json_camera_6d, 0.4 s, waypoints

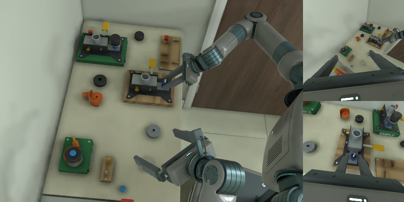R 65 -81 1519, -68 36 64, 7 -84 54, 37. L 19 126 943, -52 -13 85, 78 -49 40, 128. Base. Camera 2049, 8 -54 -84
{"right": {"position": [0.065, -0.081, 1.519], "rotation": [-0.731, -0.410, -0.545, 0.066, -0.838, 0.542], "gripper": 0.037}, "left": {"position": [0.019, 0.126, 0.943], "rotation": [-0.359, -0.862, -0.357, 0.777, -0.488, 0.398], "gripper": 0.128}, "base": [0.000, 0.000, 0.000]}

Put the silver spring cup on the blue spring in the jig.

{"right": {"position": [0.061, -0.085, 1.448], "rotation": [-0.752, -0.383, -0.536, 0.043, -0.841, 0.539], "gripper": 0.069}, "left": {"position": [0.019, 0.126, 0.943], "rotation": [-0.359, -0.862, -0.357, 0.777, -0.488, 0.398], "gripper": 0.128}, "base": [0.000, 0.000, 0.000]}
